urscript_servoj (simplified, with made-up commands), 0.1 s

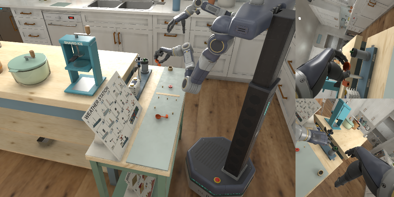R joints 41 74 -64 81 86 -68 -22, 584 -117 1117, 10 14 -98, 57 80 17, 96, tips 15 -12 123, 21 106 124, 4 106 125, -13 107 122, -28 104 102. L joints 11 24 -56 90 -43 -73 31, 574 102 972, 44 53 -72, -90 22 -39, 28, tips 15 -26 124, 24 -69 125, 6 -69 125, -10 -42 56, -22 -41 51. Torso joints 658. Base. Camera -356 1167 1705, 56 -57 -61, -73 -69 -2
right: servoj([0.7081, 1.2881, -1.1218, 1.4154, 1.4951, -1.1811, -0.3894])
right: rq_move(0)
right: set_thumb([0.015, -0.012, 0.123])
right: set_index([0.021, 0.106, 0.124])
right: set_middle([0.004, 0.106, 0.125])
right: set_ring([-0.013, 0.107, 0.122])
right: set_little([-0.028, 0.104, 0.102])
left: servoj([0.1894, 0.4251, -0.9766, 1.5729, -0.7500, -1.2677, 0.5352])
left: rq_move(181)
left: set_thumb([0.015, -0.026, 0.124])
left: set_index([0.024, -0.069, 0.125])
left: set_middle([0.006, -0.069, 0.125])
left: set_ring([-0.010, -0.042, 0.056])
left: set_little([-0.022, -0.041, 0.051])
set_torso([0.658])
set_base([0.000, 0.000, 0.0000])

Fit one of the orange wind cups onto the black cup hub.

left: servoj([0.1558, 0.5541, -0.9885, 1.4469, -0.8070, -1.2831, 0.5498])
left: rq_move(221)
left: set_thumb([0.017, -0.044, 0.119])
left: set_index([0.023, -0.059, 0.122])
left: set_middle([0.006, -0.060, 0.122])
left: set_ring([-0.011, -0.043, 0.056])
left: set_little([-0.021, -0.041, 0.052])
set_base([0.000, 0.000, -0.0003])
